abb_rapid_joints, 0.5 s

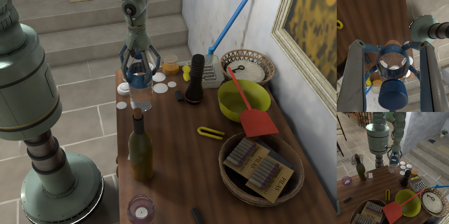R joints 38 12 -29 22 58 18 -138, 468 -101 165, 0 0 -100, -20 98 0, 87, tips 0 -50 191, 48 -15 191, 29 40 191, -29 40 191, -47 -15 191. Torso joints 290. Camera 284 -971 902, 23 64 -73, 95 -31 2
MoveAbsJ [38.0,11.9,-29.3,22.2,57.9,18.4,-138.4], vmax, fine, tool0;
g_MoveTo 87.4;
Set_thumb [0.0,-49.8,191.0];
Set_index [47.6,-15.5,191.2];
Set_middle [29.4,40.5,191.3];
Set_ring [-29.3,40.3,191.2];
Set_little [-47.3,-15.4,191.1];
Set_torso [289.5];

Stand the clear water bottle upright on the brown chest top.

MoveAbsJ [42.1,11.1,-28.3,21.2,54.0,19.9,-140.3], vmax, fine, tool0;
g_MoveTo 72.4;
Set_thumb [0.0,-11.2,181.4];
Set_index [-5.2,2.1,173.5];
Set_middle [-2.8,-4.4,173.5];
Set_ring [2.9,-4.5,173.5];
Set_little [5.3,1.2,173.4];
